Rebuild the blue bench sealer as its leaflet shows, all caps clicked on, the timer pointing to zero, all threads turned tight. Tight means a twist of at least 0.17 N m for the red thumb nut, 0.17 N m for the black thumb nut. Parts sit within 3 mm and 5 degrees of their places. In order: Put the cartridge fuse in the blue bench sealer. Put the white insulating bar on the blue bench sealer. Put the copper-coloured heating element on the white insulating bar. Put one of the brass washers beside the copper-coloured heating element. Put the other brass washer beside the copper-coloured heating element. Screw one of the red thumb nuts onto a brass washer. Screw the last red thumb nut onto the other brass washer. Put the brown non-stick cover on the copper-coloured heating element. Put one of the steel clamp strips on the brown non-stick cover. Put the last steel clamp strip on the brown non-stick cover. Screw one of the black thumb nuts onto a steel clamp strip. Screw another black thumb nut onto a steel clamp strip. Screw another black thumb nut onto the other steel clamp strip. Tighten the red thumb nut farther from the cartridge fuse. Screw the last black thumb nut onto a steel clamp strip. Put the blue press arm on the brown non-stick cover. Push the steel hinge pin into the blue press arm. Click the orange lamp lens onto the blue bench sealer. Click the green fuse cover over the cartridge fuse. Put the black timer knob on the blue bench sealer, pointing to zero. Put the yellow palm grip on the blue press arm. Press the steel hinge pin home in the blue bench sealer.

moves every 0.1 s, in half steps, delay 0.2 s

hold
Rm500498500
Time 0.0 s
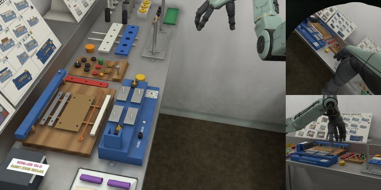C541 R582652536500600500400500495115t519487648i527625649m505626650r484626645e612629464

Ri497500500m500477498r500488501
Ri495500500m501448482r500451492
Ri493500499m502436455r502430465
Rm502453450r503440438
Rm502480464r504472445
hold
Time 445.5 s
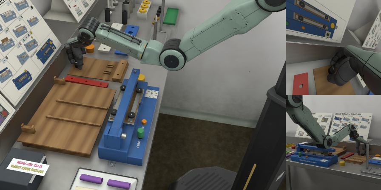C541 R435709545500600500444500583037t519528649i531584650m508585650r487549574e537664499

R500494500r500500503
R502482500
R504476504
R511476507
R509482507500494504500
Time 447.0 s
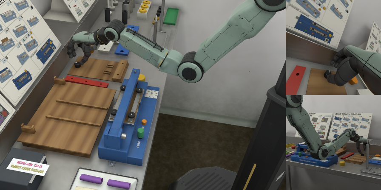C541 R436703546471595507422472555038t519528649i531584650m508585650r487548580e557678498

R502500500516472514500
R500498500515472512500
R500498500515472510500
R500498502517470506500
R500500502519470504500
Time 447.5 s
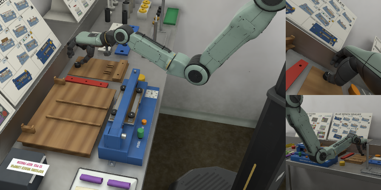C541 R436702546456589511415455528038t519528649i531584650m508585650r487548580e564681499

R498498502518470500500
R498496500516470498500
R498494500515470494500
R498498500515470490500
R496496500515472488500
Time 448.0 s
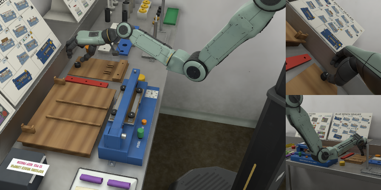C541 R435701546451586512413451492038t519528649i531584650m508585650r487548580e563680503

R496498500515472486500
R496496500512472483500
R496494500510472481500
R496494500508472481500
R496496502508472479500
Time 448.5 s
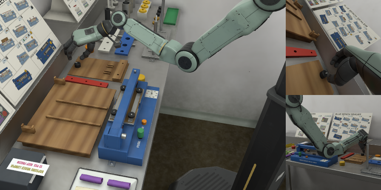C541 R434700546459590512414466462038t519528649i531584650m508585650r487548580e555674510

R496496502507474477500
R494496501505474477500
R494496501503474477500
R494494501503474477500
R494494501502476480500
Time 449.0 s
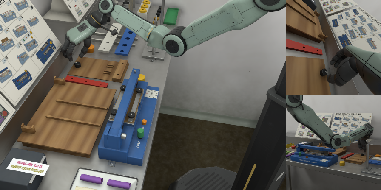C541 R434700546475596509422486438038t519528649i531584650m508585650r487548580e542661518

R494496501500478482500
R496498500500480484500
R498500498501488488500
hold
R498504498500498498500r500501501
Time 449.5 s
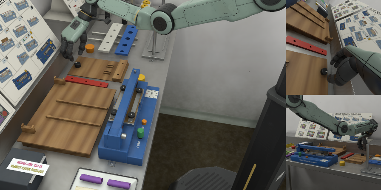C541 R433699547490599507436499423038t519528649i531584650m508585650r487548579e529641525

R500506500
hold
Rr499501502
R502516498
R507532495
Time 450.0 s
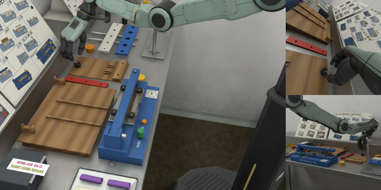C541 R433699547491599506437499422038t519528649i531584650m508585650r487548579e527638526

R511548495r500501501
R511560495
R502548498
R500524500r500499499
R502512500
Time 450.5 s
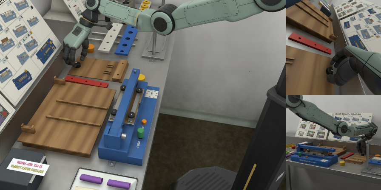C541 R435707546491599506437499422038t519528649i531584650m508585650r486549580e529641525

hold
hold
hold
hold
Rt500503500i500498500m500497500
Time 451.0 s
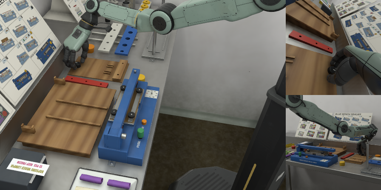C541 R435709545491599506437499422037t519528649i531584650m508585650r486548580e528640525

Rt500505500i500495500m500494500
Rt500505500
Rt500505500i500494500m500494500
Rt500504500i500494500m500494500
Rt500504500i500493500m500494500
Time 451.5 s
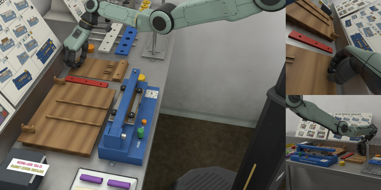C541 R435709545491599506437499422029t519533649i531581650m508579650r486548580e528640525

Rt500504500i500493499m500494499
Rt500499500i500492499m500499499
Rt500503499i499497499m500497499
Rt501511497i499495498m500495498r500500498
Rt502519495i498493498m500491497r500500496
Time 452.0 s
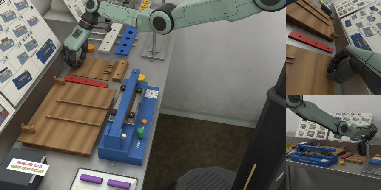C541 R435709545491599506437499422022t519534649i532575651m508575650r486548580e528640525

Rt502522494i498490497m500490496
R500500500t502520494r500500496
R500496500i498489497m499490496r500500497
R500490500r500500497
R500484500t501515495i499491497m499491496r500501497
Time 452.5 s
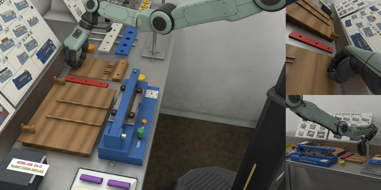C541 R435709546492599506437500422019t520537649i531575650m509574650r486548575e529641525

R500482500t501513496i499492497m500492497r500501497
Rr500501497
Ri499493498m500493497r500501497
R500500500
hold
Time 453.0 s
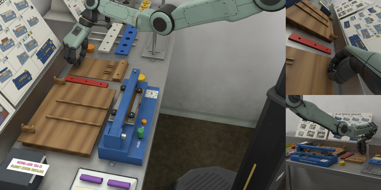C541 R435706546492599507437500422019t520536648i531574650m508573650r486549570e529641525

R500498500r500502499
R500490500e500490500
R500476500e500476500
R500462500e500464500
R502452500e500462500
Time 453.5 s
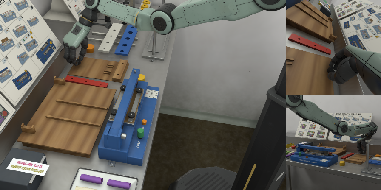C541 R435705546492599506437500422019t520536648i532574650m508573650r486552568e529640525

R502448500e500462498
R502454500e500460500
R500460500e498456500
R500460500e498456500
R500458500e498458500
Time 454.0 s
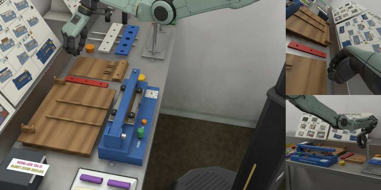C541 R435691546491599507437500422019t520536648i532574650m508573650r486552568e529630525

R500458500e500460500
R500460500e500460500
R500460500e500460500
R500462500e500460500
R500464500e500460500
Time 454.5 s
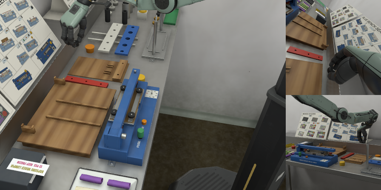C541 R435680546491599507437500422019t520536648i532574650m508573650r486552568e529619525

R500474498e498458500
R500488498e498474500
hold
hold
R500498502
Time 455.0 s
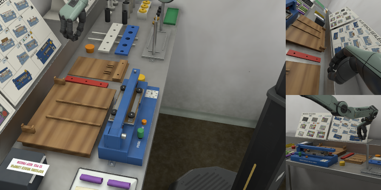C541 R435673545492599506437500422019t520536648i532574650m508573650r486552568e529608525

hold
R502498500
R507486495
R517474488
R528472481t501516496i498493498
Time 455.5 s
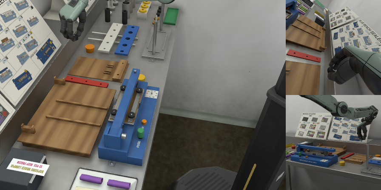C541 R436673545491599507437500422019t520536648i532574650m508573650r486552568e529609525

R539478473t502518495i498492498m499492497
R545482471t502519494i498491497m499491496
R552486466t502520494i498490497
R558490461
R566492458
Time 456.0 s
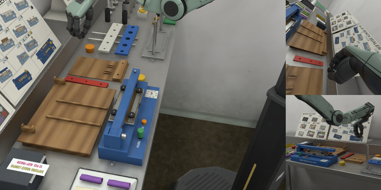C541 R445666539491599507437500423019t520536648i531575650m507573650r486552568e537623520

R573494453
R580498447
R584502444
R584504444500498496500
R584508446500492496500
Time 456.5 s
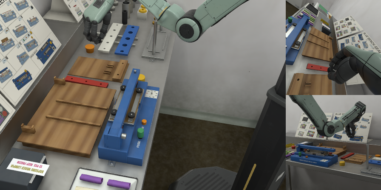C541 R465665526490599507437499423019t520536648i531575650m507573650r486552568e552639510

R582514446498488498500
R582518446498486498500
R582520444498486496500
R582524446498486496500
R580530447500486498500
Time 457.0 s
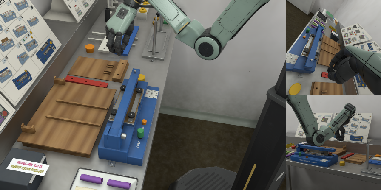C541 R488668511490599506444500417019t520536648i531575650m507573650r486552568e570651499

R579536449500486498500
R575544451498486498500
R569554454498486498500
R562560459500488498500t500516495i499491497m500493497
R549566468500488498500t500514497i499492498m500494498
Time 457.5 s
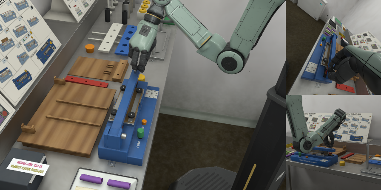C541 R509678496490599505455500411019t520536648i531575650m507573650r486552568e590658488

R532566480500490500500
R517556490500492500500
R507540495500494500500t502517495i498492497m500492497
Ri498491497
R500504500t501514496i499493498m500493497
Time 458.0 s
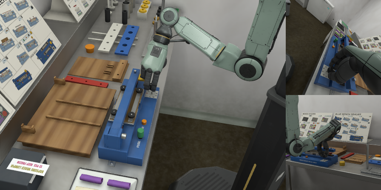C541 R519694490490599504463500407019t519536649i531575650m508574650r486552568e604659480

hold
hold
R500508500500494500500
R498514498500488500500
R498514498500490500500
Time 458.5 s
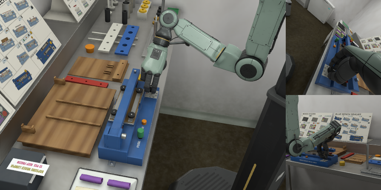C541 R519696489490599504464500407019t519536649i531575650m508574650r486552568e605659479

R500510500
hold
R500502500
hold
hold
